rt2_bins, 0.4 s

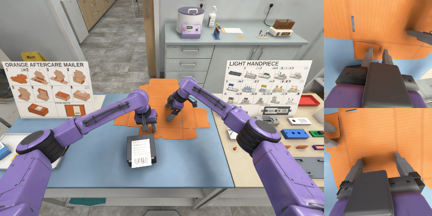R 632 -34 19, 0 43 -90, 100 1 0, 93. L 518 54 27, -1 -19 -98, -5 -98 19, 30. Base. Head 0 49. Camera 125 0 630, 66 0 -75, 0 -100 0

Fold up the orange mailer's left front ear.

0 128 128 128 128 128 128 0 129 141 161 130 128 128 173 128 128 128 128 128
